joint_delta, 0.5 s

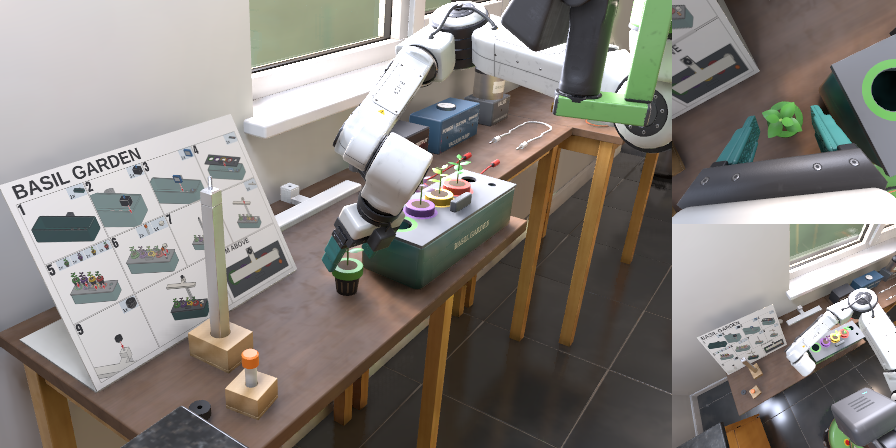R joints 33 97 -108 120 -118 87 123, 756 68 73, 42 -27 -87, -54 -84 0, 72. Torso joints 345. Base. Camera 423 976 604, 33 -83 -44, -93 -38 2

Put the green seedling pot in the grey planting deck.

R502484482481477484491500 B500500500
